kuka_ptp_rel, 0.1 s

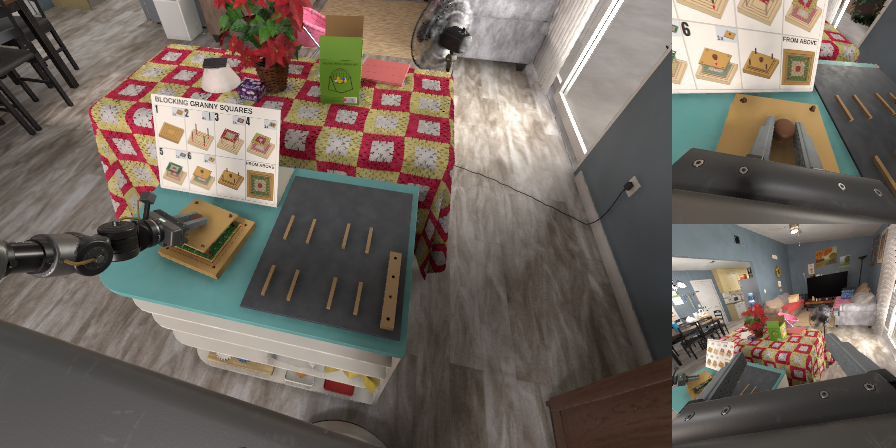R joints -1 63 50 131 -57 6 -88, 466 -423 1402, 86 50 -7, 51 -86 6, 110. L joints 35 68 -87 76 19 7 -102, 549 537 907, 82 -24 -52, -28 -96 1, 26. Torso joints 896. Base. Camera 123 21 1585, 59 17 -79, 27 -96 0

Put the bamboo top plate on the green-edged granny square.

L: PTP_REL {A1 0.06, A2 -0.19, A3 0.04, A4 -0.25, A5 -0.10, A6 0.07, A7 0.01}
L: GRIP(0.4)
